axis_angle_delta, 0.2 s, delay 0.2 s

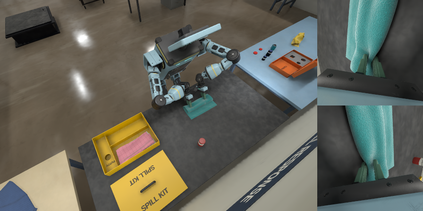R 413 -86 822, 55 0 -84, 84 -1 55, 20. L 417 82 822, 56 -1 -83, -83 1 -56, 17. Base. Camera 902 -655 1973, -48 24 -85, 52 85 -6

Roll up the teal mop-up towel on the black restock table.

right position: 0.1 -0.2 -0.2; rotation: -0.28 0.36 -0.89 0.4; gripper: 1.5
left position: 0.1 0.2 -0.1; rotation: 0.70 0.30 0.64 0.3; gripper: 1.2
base: 0.0 0.0 0.0
